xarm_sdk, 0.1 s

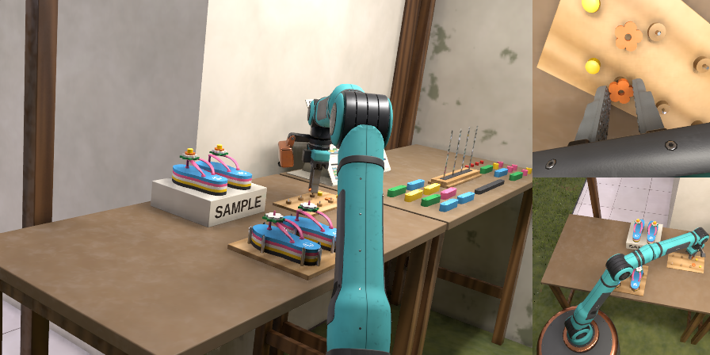R 818 -452 39, 0 0 -100, -90 44 0, 25. Camera -636 732 526, 80 -55 -25, -54 -83 11
arm.set_servo_cartesian([817.6, -451.9, 38.7, -179.9, 0.3, -116.0])
arm.set_gripper_position(196)

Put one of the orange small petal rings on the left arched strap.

arm.set_servo_cartesian([794.6, -425.6, 70.6, -179.8, 0.3, -116.0])
arm.set_gripper_position(10)
